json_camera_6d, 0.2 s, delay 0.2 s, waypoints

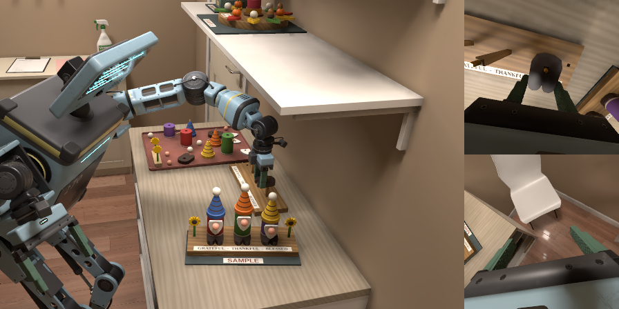R -343 233 909, 46 87 16, -48 40 -78, 110. L 99 93 1580, -4 88 47, 27 46 -84, 51. Base. Camera 920, 5 -88 -48
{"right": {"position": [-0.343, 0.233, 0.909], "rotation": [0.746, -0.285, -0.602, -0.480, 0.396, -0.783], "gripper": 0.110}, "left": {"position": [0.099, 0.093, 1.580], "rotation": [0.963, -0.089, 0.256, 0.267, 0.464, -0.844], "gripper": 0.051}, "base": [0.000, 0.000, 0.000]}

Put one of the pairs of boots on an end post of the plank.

{"right": {"position": [-0.343, 0.233, 0.909], "rotation": [0.754, -0.285, -0.592, -0.472, 0.393, -0.789], "gripper": 0.110}, "left": {"position": [0.097, 0.128, 1.598], "rotation": [0.963, -0.084, 0.257, 0.266, 0.475, -0.839], "gripper": 0.042}, "base": [0.000, 0.000, 0.000]}
